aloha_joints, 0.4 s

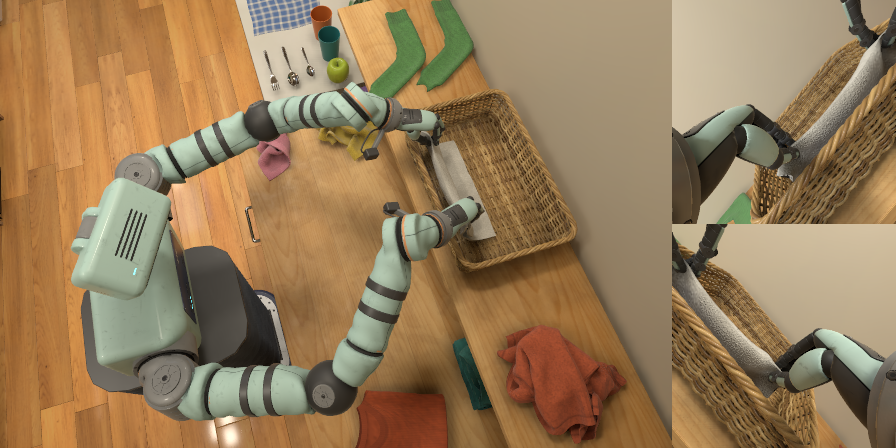R joints 103 45 -54 69 80 -78 60, 693 -102 1263, 40 8 -91, 90 18 41, 1, tips 15 31 104, 17 45 106, 5 43 106. L joints 95 32 -30 67 67 -91 55, 695 81 1262, 40 -9 -91, -89 19 -41, 0, tips 14 -31 104, 18 -44 106, 4 -42 106. Torso joints 247. Base. Camera 373 -385 2130, 8 37 -93, 96 -29 -4
[1.653, 0.555, -0.518, 1.169, 1.167, -1.591, 0.957, 0.00, 0.014, -0.031, 0.104, 0.018, -0.044, 0.106, 0.004, -0.042, 0.106, 1.801, 0.784, -0.949, 1.211, 1.399, -1.358, 1.042, 0.01, 0.015, 0.031, 0.104, 0.017, 0.045, 0.106, 0.005, 0.043, 0.106, 0.247, 0.000, 0.000, 0.000]

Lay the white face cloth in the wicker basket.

[1.689, 0.518, -0.524, 1.035, 1.179, -1.563, 0.886, 0.00, 0.016, -0.055, 0.093, 0.015, -0.025, 0.097, 0.004, -0.032, 0.101, 1.821, 0.720, -0.951, 1.066, 1.446, -1.366, 0.950, 0.00, 0.016, 0.055, 0.094, 0.016, 0.028, 0.097, 0.004, 0.034, 0.101, 0.247, 0.000, 0.000, 0.000]
